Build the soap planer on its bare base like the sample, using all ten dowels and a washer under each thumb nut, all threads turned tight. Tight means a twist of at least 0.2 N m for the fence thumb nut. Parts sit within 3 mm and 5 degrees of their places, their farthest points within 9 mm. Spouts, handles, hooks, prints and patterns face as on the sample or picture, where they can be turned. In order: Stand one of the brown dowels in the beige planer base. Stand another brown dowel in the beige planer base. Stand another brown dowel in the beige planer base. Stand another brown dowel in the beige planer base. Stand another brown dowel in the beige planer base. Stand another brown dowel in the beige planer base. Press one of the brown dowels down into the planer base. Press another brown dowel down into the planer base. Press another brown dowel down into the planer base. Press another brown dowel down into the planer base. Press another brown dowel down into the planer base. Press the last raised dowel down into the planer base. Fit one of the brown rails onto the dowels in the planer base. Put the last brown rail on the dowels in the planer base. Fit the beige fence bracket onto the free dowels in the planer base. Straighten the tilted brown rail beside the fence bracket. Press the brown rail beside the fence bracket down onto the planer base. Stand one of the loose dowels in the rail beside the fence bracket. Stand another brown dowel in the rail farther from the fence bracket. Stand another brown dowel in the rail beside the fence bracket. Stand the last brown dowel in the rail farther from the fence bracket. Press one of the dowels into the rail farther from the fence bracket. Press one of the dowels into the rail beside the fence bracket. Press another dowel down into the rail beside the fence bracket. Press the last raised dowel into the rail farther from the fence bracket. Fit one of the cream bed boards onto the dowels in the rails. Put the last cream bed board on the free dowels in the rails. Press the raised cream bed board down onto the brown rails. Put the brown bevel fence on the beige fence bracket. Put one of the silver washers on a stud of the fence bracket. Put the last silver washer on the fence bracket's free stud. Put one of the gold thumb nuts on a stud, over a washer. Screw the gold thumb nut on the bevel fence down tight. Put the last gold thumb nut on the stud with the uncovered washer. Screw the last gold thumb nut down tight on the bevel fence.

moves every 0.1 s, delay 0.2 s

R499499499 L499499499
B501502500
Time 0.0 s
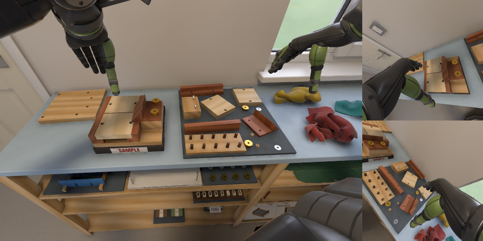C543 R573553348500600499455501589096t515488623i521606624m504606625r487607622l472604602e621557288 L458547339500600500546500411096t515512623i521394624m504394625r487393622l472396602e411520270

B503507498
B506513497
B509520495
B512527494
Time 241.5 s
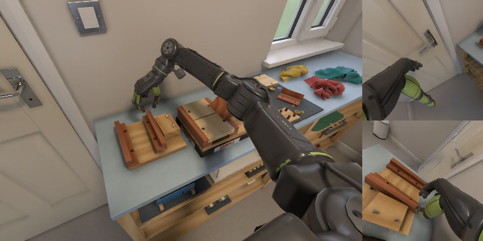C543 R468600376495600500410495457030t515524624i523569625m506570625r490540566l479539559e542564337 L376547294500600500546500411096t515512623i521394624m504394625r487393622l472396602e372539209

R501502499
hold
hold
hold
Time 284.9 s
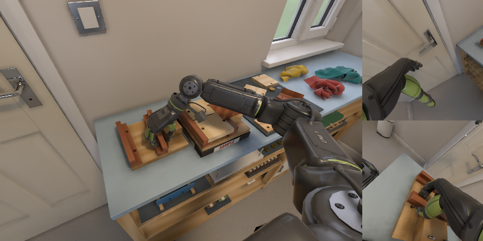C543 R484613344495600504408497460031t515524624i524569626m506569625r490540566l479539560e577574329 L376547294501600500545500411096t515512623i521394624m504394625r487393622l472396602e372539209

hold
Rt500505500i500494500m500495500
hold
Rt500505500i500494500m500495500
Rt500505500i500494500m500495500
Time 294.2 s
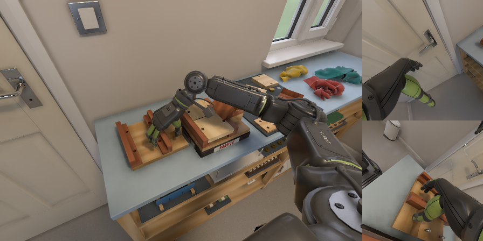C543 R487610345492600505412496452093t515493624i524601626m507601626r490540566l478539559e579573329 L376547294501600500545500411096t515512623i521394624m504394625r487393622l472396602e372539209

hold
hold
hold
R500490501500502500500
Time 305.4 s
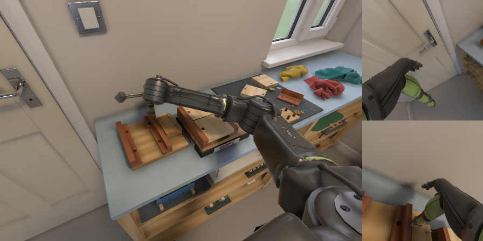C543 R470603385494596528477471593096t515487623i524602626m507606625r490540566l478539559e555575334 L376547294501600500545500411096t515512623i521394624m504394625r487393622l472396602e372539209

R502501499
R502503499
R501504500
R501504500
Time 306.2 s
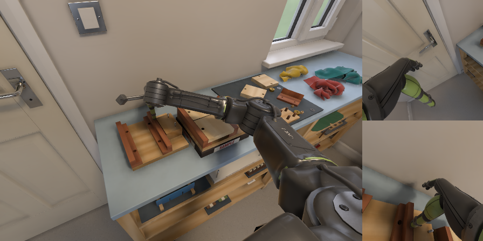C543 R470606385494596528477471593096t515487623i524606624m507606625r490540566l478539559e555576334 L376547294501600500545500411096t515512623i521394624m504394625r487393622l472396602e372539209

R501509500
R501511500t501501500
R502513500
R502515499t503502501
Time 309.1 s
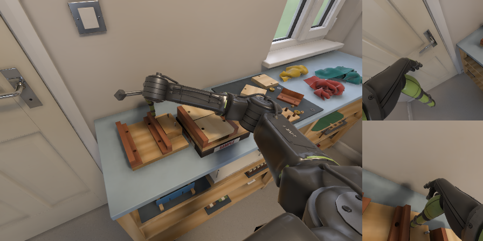C543 R470601385494596528477471593072t515488623i516605624m506544579r490540566l478539559e555574335 L376547294501600500545500411096t515512623i521394624m504394625r487393622l472396602e372539209

R502498499t500505501i499490501
R504491499500501500500t500512501i500489501
R508484500500502500500t500513501i500487501
R520482501499505500500t500513500i500487500
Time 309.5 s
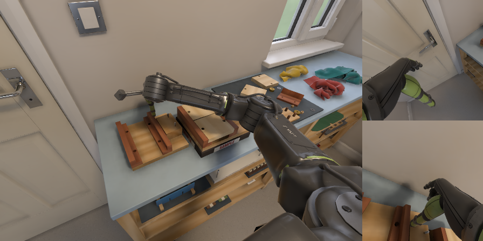C543 R471600385494596528477471593062t515493624i515596625m507544575r490540566l478539559e555573335 L376547294501600500545500411096t515512623i521394624m504394625r487393622l472396602e372539209

R533484501498508500500t500512500i500487500
R544485502498512500500t500513500i500488500
R550485503498513500500t500512500i500488500
R553486503497514500500t500511500i500488500e530490495
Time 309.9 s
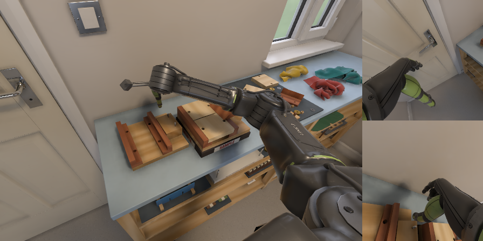C543 R483593385497596527488473596038t515510624i515581625m507544575r490540566l478539559e562570335 L376547294501600500545500411096t515512623i521394624m504394625r487393622l472396602e372539209

R553486503497514500500t500509500i500488500e529489494
R552486503498514500500t500509500i500495500e527490493
R552487502498514500500t500509500i500495500
R553486502497514500500t500503499i500494499m500500499r500500499
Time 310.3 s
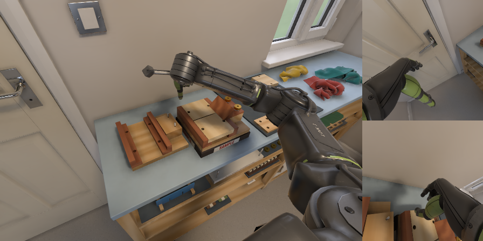C543 R506587387502597523508477597019t515522624i515567625m507544575r490540566l478539559e575567332 L376547294501600500545500411096t515512623i521394624m504394625r487393622l472396602e372539209

R553487503497514500500t501517495i503478494m500500497r500500498l500501498
R553490503498515500500t500506499i500494499m500500499r500500499l501500500
R553493503498515500500t502521493i503484493m500500498r500500498l501500499
R554496503497514501500t499494502i498512503m499500502r500500501l500500501
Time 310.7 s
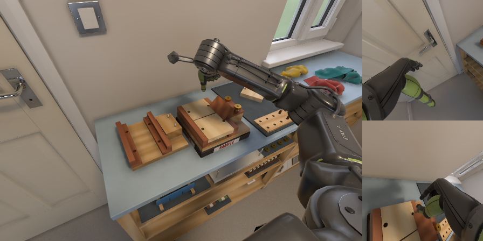C543 R529582388506598519529480594000t516535622i517552622m507544573r490540565l479539558e586564327 L376547294501600500545500411096t515512623i521394624m504394625r487393622l472396602e372539209

R554498503497514501500t499492503l500500501e525493484
R554501503498515501500e523493484
R554504503498515501500e521494484
R553508502498514501500e519495484
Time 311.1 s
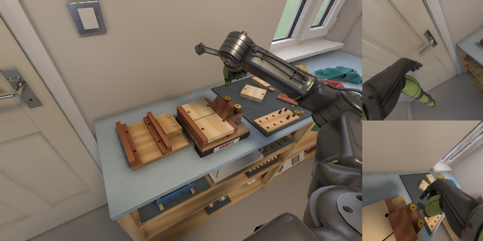C543 R552582390508599514549484586008t515531624i516563625m506544575r490540566l479539559e597561320 L376547294501600500545500411096t515512623i521394624m504394625r487393622l472396602e372539209

R552510502498514501500
R551514503499514501500
R550519503499513501500
R548523502498513501500
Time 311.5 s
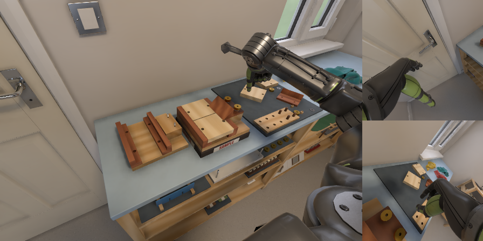C543 R575587391509599509566488574009t515530625i515564625m506544575r490540566l479539559e605559313 L376548294501600500545500411096t515512623i521394624m504394625r487393622l472396602e372539209

R547524502499513501500
R547525502499512501500
R546525502499512501500
R542523501499512501500
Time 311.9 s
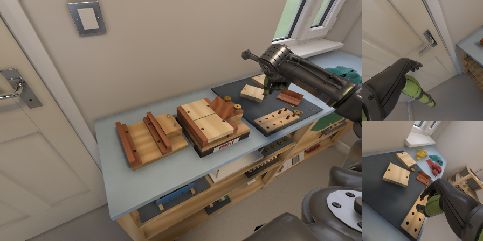C543 R595598393508600505579491560009t515530625i515564625m506544575r490540566l479539559e610559308 L376548294501600500545500411096t515512623i521394624m504394625r487393622l472396602e372539209

R537520501500510501500
R527518501500507501500
R517516500500505501500
R508512499
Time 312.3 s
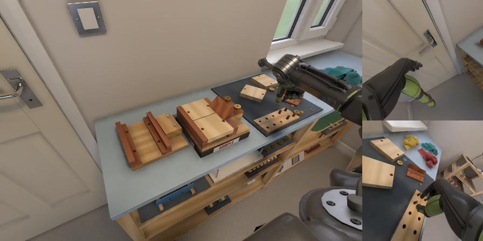C543 R611608394506600502588493548009t515530625i515564625m506544575r490540566l479539559e610559307 L376547294501600500545500411096t515512623i521394624m504394625r487393622l472396602e372539209

R502507499
R499502499
R499500499
hold
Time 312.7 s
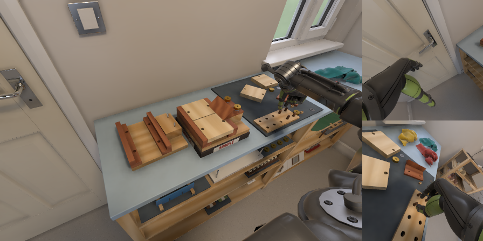C543 R614612394506600502589494546009t515530625i515564625m506544575r490540566l479539559e610560307 L376547294501600500545500411096t515512623i521394624m504394625r487393622l472396602e372539209

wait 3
R499498499
R498497498
hold
R500498499
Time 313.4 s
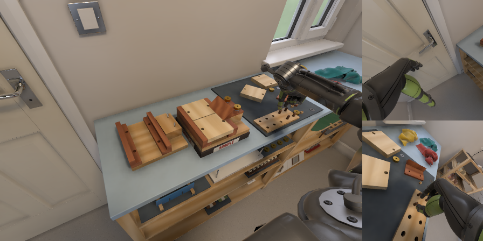C543 R613612394506600502589494546009t515530625i515564625m506544575r490540566l479539559e610560307 L376547294501600500545500411096t515512623i521394624m504394625r487393622l472396602e372539209

hold
hold
hold
hold
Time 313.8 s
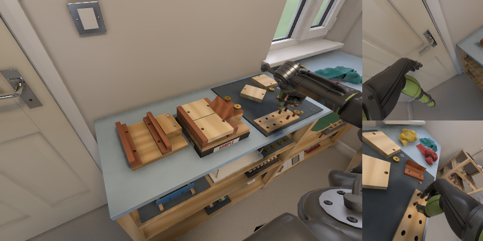C543 R613612394506600502589494546009t515530625i515564625m506544575r490540566l479539559e610560307 L376547294501600500545500411096t515512623i521394624m504394625r487393622l472396602e372539209

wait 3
R500501499
R500503498
R499506498
R499507499
R500507499
R500507499
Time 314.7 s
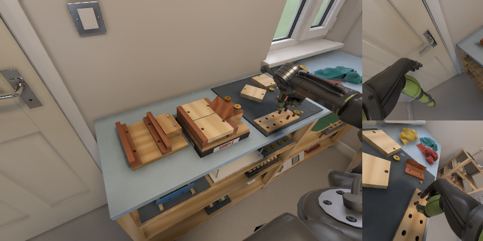C543 R613615393506600502589494546009t515530625i515564625m506544575r490540566l479539559e610561307 L376547294501600500545500411096t515512623i521394624m504394625r487393622l472396602e372539209

R500505499
R499503499
hold
hold
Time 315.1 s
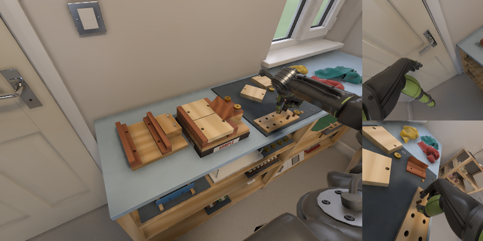C543 R613618393506600502589494546009t515530625i515564625m506544575r490540566l479539559e610561307 L376547294501600500545500411096t515512623i521394624m504394625r487393622l472396602e372539209

hold
Rt500506500i500496500
hold
Ri500496500
Rt500502499
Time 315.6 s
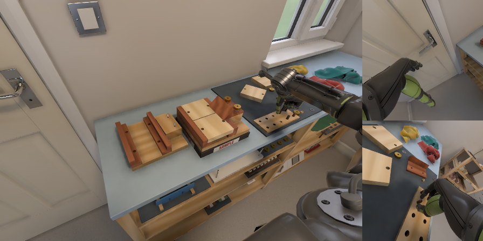C543 R613618393506600502589494546004t515534625i516561625m506544575r490540566l479539559e610561307 L376547294501600500545500411096t515512623i521394624m504394625r487393622l472396602e372539209

Rt500504499i500496499m500500497r500500498l500500498
Rt500502500i500499500m500500499r499500500l501500500
Rt500504499i500497499m500500498r500500499l500500499
Rm500500497r500501498l500501498
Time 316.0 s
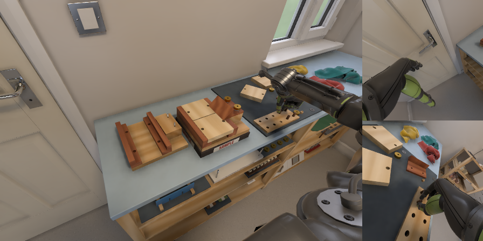C543 R613618393506600502589494546000t515536624i516559625m506544573r490540565l479539558e610561307 L376547294501600500545500411096t515512623i521394624m504394625r487393622l472396602e372539209

Rt500504499i500496499r500500497l500500498
Rm500500497r500500497l500501498
Rr500500498l500500498
hold
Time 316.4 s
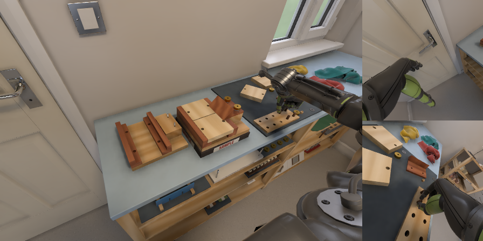C543 R613618393506600502589494546000t515537624i516558625m506544570r490540562l479540557e610561307 L376547294501600500545500411096t515512623i521394624m504394625r487393622l472396602e372539209

Rm500499499r500501499
R500497499
R500493499
R498486499
R495479498500499500500
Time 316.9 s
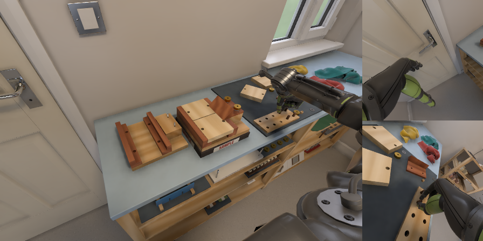C543 R613617393506600502589494546000t515537624i516558625m506544569r490541561l478540555e610561307 L376547294501600500545500411096t515512623i521394624m504394625r487393622l472396602e372539209

R486475496500495500500
R472475494500491500500
R461476493500488500500
R454475492500486500500
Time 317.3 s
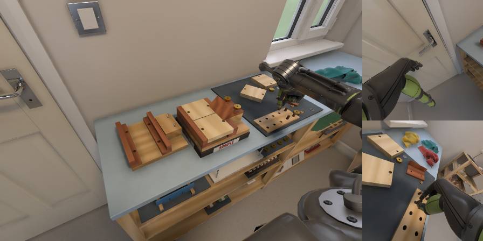C543 R604607392506600503584493554000t515537624i516558625m506544569r490541561l478540555e611559306 L376547294501600500545500411096t515512623i521394624m504394625r487393622l472396602e372539209

R451474491500484500500
R450474491499484500500
R451475491499485500500e494499509
R451475492500485500500
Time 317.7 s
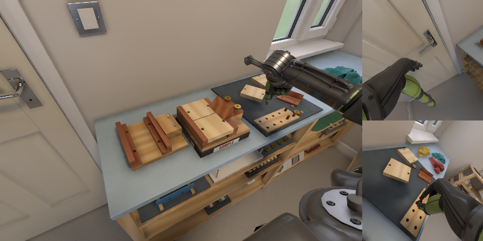C543 R586597389506600504571493570000t515537624i516558625m506544569r490541561l478540555e610558307 L376548294501600500545500411096t515512623i521394624m504394625r487393622l472396602e372539209

R451474492500484501500
R451476491500484501500
R450478491500484500500
R449480491500484500500
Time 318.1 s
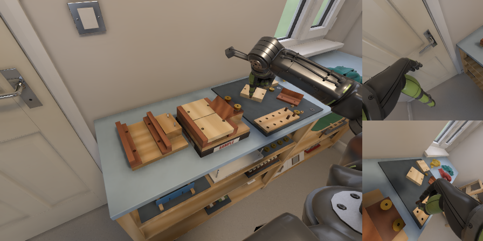C543 R565587386504600505553494584000t515537624i516558625m506544569r490541561l478540555e606559312 L376547294501600500545500411096t515512623i521394624m504394625r487393622l472396602e372539209

R448485491500484500500
R447490491500483500500e479502518
R446495491500483501500e476503518
R446500490500483501500e475505517
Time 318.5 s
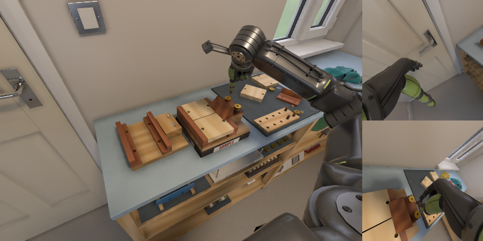C543 R542580382503600506531493595000t515537624i516558625m506544569r490541561l478540555e597560321 L376547294501600500545500411096t515512623i521394624m504394625r487393622l472396602e372539209

R447505490500483500500e475505516
R447508491500483500500
R447511491500483501500
R448513491500483501500
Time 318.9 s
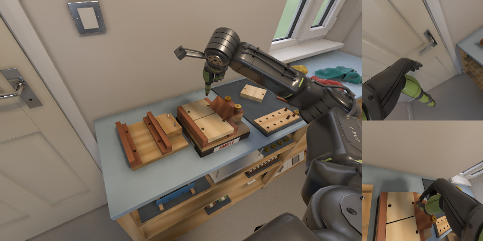C543 R519582378502600506506494600000t515537624i516558625m506544569r490541561l478540555e585562328 L376547294501600500546500411096t515512623i521394624m504394625r487393622l472396602e372539209

R449515491500483500500
R449515492500483500500
R449516492500484501500
R449516491500484501500e469507507
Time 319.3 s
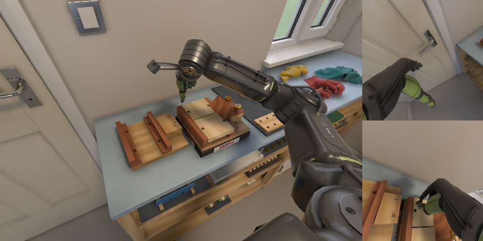C543 R496588375500600506480494598000t515537624i516558625m506544569r490541561l478540555e573566333 L376547294501600500545500411096t515512623i521394624m504394625r487393622l472396602e372539209

R452517491500484501500
R457516493501486501500
R467517494501489501500
R478516496500492500500
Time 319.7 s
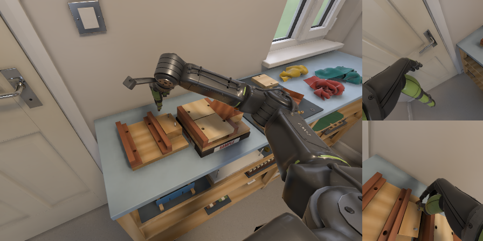C543 R475596371498600506458494591000t515537624i516558625m506544569r490541561l478540555e560570335 L376547294501600500545500411096t515512623i521394624m504394625r487393622l472396602e372539209

R488515498500496500500t501504499i500497499
R496510499
R501505499
hold
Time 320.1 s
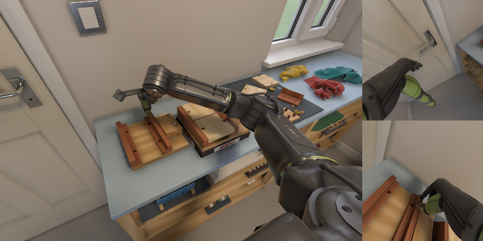C543 R468603370498600506452494587000t515537624i516558625m506544569r490541561l478540555e556574335 L376547294501600500545500411096t515512623i521394624m504394625r487393622l472396602e372539209

hold
R501499500
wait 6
R501500499
R502502499501500500500
R502505499
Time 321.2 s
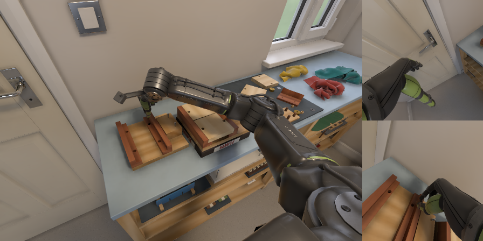C543 R468603370497600506452494587000t516537624i516558625m506544569r490541561l478540555e556574335 L376547294501600500545500411096t515512623i521394624m504394625r487393622l472396602e372539209

R501506499
R501506500
R501506500
R502507499
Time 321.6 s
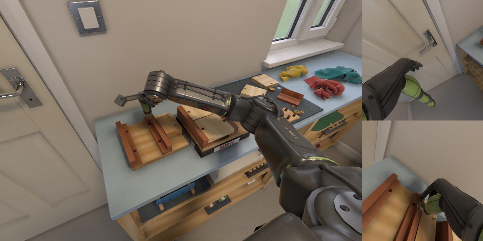C543 R468606370497600507452493587000t516537624i516558625m506544569r490541561l478540555e556575334 L376547294501600500545500411096t515512623i521394624m504394625r487393622l472396602e372539209

R501507499
R501506500
R501505500
R501505500
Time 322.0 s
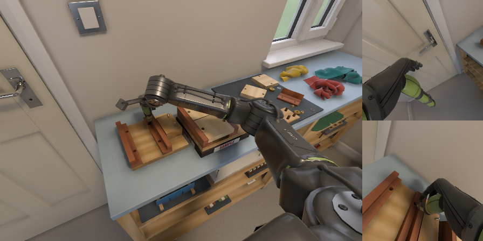C543 R468609370498600507452493587000t516537624i516558625m506544569r490541561l478540555e556577334 L376547294501600500545500411096t515512623i521394624m504394625r487393622l472396602e372539209

R501503499
R501501499
hold
hold
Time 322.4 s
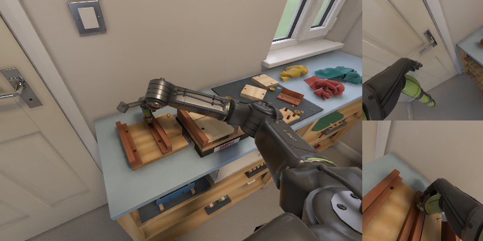C543 R468611370497600507452493587000t516537624i516558625m506544569r490541561l478540555e557578333 L376547294501600500545500411096t515512623i521394624m504394625r487393622l472396602e372539209

Rt500502499i500499499
Rt500499500i500500501
Rt500498500i500502500
Rt500496500i499504500
Rt500495500i499504499
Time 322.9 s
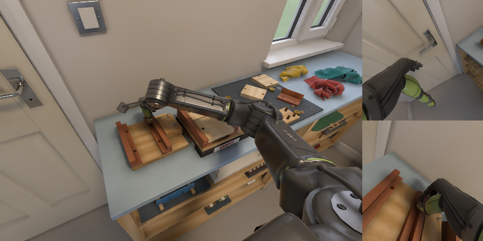C543 R468611370498600507452493587001t515536624i516560626m506544569r490541561l478540555e557578333 L376547294501600500546500411096t515512623i521394624m504394625r487393622l472396602e372539209

Rt500495500m500500501r500500501l500500501
Rm500500502r500500502l500500502
Rm500500502r500499503
Rm500500502r500499503l500500502
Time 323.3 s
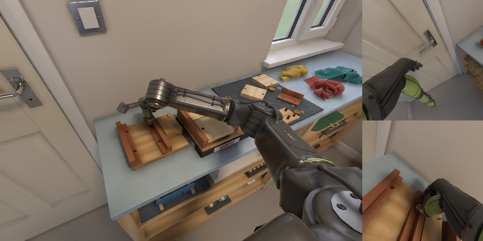C543 R468611370498600507452493587008t515530624i515563625m506543570r490541562l478540556e557578333 L376547294501600500545500411096t515512623i521394624m504394625r487393622l472396602e372539209

Rm500500502r500499503
Rm500500502l501500502
Rm500500502
Rm500500502
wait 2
R502500500
R503500500
hold
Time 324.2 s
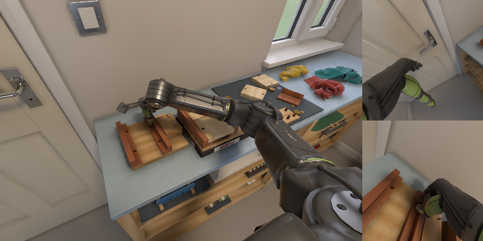C543 R468611370498600507452493587008t515530624i515564625m506543574r490540566l479540559e557578333 L376547294501600500545500411096t515512623i521394624m504394625r487393622l472396602e372539209

hold
hold
R501490499t500499500
R502480499e501490503
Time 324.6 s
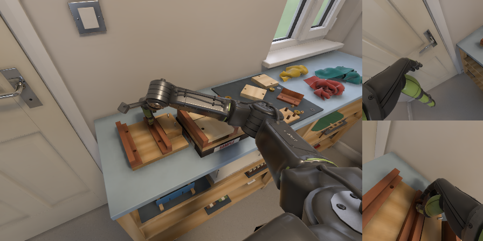C543 R469611370498600507452493587009t515530624i515564625m506543574r490540566l479540559e557578333 L376547294501600500545500411096t515512623i521394624m504394625r487393622l472396602e372539209

R511474500500503501500e504485504
R522474502500508500500
R536475503500513500500
R547478503500517500500
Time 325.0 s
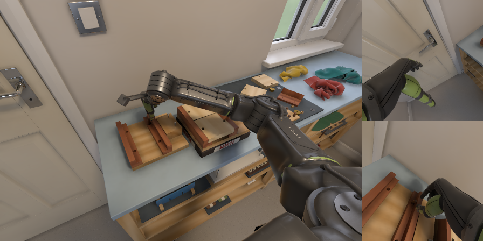C543 R473602371498600507457493590009t515529624i515564625m506543574r490540566l479540559e560573334 L376547294501600500546500411096t515512623i521394624m504394625r487393622l472396602e372539209

R552481504500519500500
R552482504499519500500
R552483504499519500500
R551483504500519500500e528488492
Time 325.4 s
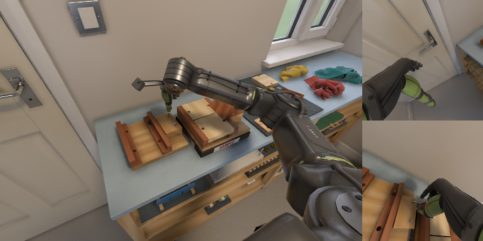C543 R494594372499600507482493598009t515529624i515564625m506543574r490540566l479540559e572569332 L376547294501600501545500411096t515512623i521394624m504394625r487393622l472396602e372539209

R551484504500519500500
R552484504500519500500
R552487504499519499500
R551489504499519499500
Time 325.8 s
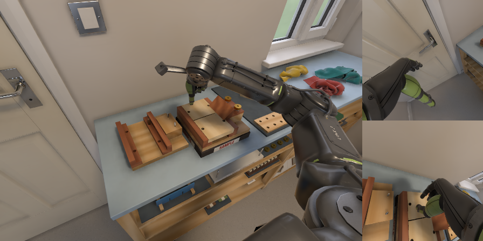C543 R516587375501600507511493599009t515529624i515564625m506543574r490540566l479540559e584565328 L376547294501600500545500411096t515512623i521394624m504394625r487393622l472396602e372539209

R551492504500519500500
R551495504500519500500
R551498504500519500500
R551501504500519499500
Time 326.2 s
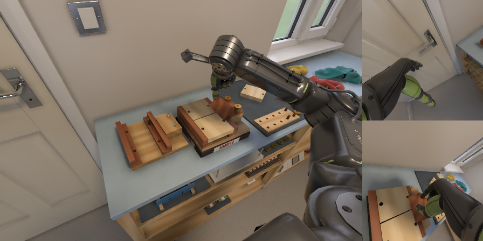C543 R538584377503600506538493592009t515529624i515564625m506543574r490540566l479540559e594562322 L376547294501600500545500411096t515512623i521394624m504394625r487393622l472396602e372539209

R551505504500519499500e521493483
R551508504500519500500e519493483
R551512504500519500500e518494483
R551515504500519500500
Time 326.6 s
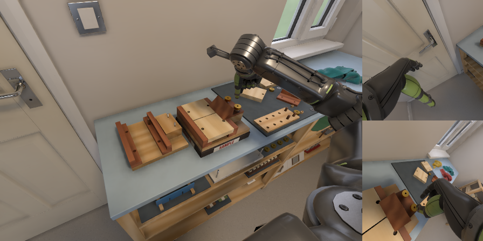C543 R563587379505600504566494575009t515529624i515564625m506543574r490540566l479540559e603560315 L376547294501600500545500411096t515512623i521394624m504394625r487393622l472396602e372539209

R551517504500519500500
R550518504500519499500
R550519504500519499500
R551519503500519500500
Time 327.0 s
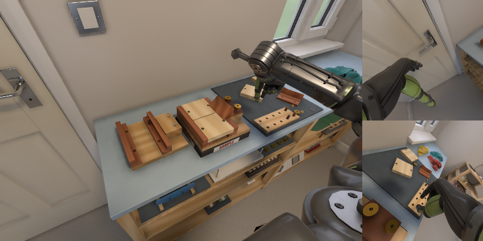C543 R585595381506600503584494554009t515529624i515564625m506543574r490540566l479540559e609558308 L376547294501600500545500411096t515512623i521394624m504394625r487393622l472396602e372539209

R551519503500519500500
R550518504500519499500
R545517504501517499500
R539516503501515500500
